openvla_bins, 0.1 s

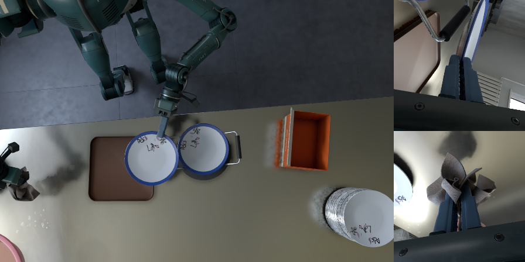R -613 169 1050, -5 37 93, 98 21 -3, 7. L -122 9 1043, -28 94 21, -12 18 -98, 3. Base. Camera 2000, -2 -13 -99

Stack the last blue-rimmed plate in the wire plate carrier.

124 131 128 128 128 130 14 146 124 129 128 128 121 0 128 128 128
